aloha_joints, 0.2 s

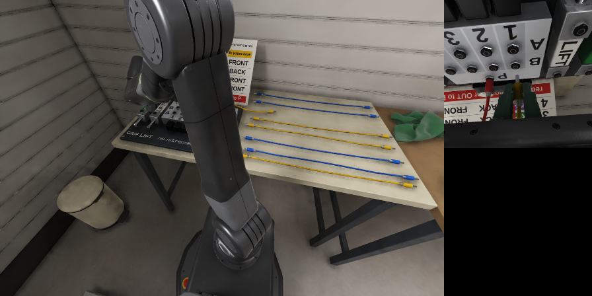R joints -57 26 91 -45 48 84, 489 368 111, 63 0 -78, 0 100 1, 13. Torso joints 287. Base. Head 13 48. Camera -93 20 506, 65 15 -74, 23 -97 0
[-1.003, 0.458, 1.593, -0.787, 0.846, 1.473, 0.12, 0.287, 0.000, 0.000, 0.000, 0.228, 0.839]

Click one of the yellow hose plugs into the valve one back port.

[-1.001, 0.466, 1.611, -0.812, 0.827, 1.500, 0.00, 0.287, 0.000, 0.000, 0.000, 0.228, 0.839]
